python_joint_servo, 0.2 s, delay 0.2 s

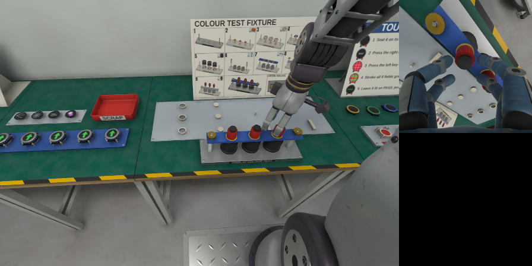R joints 13 12 134 5 32 -157, 659 -77 125, 4 4 -100, -76 65 -1, 38, tips 18 -27 147, 18 27 147, -18 27 147, -18 -27 146. Torso joints 384. Base. Head -4 51. Camera 298 185 546, 63 -4 -78, -7 -100 0
arm.servo_j([0.234, 0.209, 2.346, 0.080, 0.560, -2.734])
arm.gripper.move(0.038)
arm.move_thumb(0.018, -0.027, 0.147)
arm.move_index(0.018, 0.027, 0.147)
arm.move_middle(-0.018, 0.027, 0.147)
arm.move_ring(-0.018, -0.027, 0.146)
torso.move(0.384)
base.move(0.000, 0.000, 0.000)
head.move(-0.066, 0.887)

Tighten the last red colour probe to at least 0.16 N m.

arm.servo_j([0.199, 0.219, 2.335, -0.005, 0.589, -2.840])
arm.move_thumb(0.018, -0.028, 0.147)
arm.move_index(0.018, 0.028, 0.147)
arm.move_ring(-0.018, -0.027, 0.147)
